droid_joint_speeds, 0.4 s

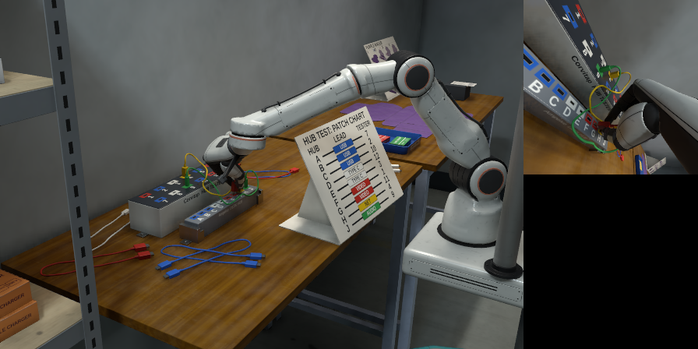R joints -44 33 80 -84 86 38, 650 290 964, 5 -58 -81, 98 -11 13, 0, tips 19 49 176, 24 76 177, 9 64 89, -14 61 79, -31 60 72. Torso joints 436. Base. Camera -224 1517 1560, 50 -79 -36, -84 -54 1

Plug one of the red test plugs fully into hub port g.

[-0.09, 0.23, -0.19, -0.32, 0.35, -0.24, 1.00, 0.000, 0.000, 0.000, 0.000, 0.000, 0.000, 0.000, 0.000, 0.000, 0.000, 0.000, 0.000, 0.000, 0.000, 0.000, 0.000, 0.000, 0.000, 0.000]
